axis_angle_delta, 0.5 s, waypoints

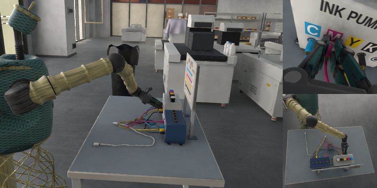R 957 164 72, 81 -29 -50, -34 -94 0, 14. Base. Camera 265 -1497 726, 30 91 -30, 95 -30 3

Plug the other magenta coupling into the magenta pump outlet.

position: 0.0 0.1 0.0; rotation: -0.64 0.30 -0.71 0.6; gripper: 3.2
base: 0.0 0.0 0.0
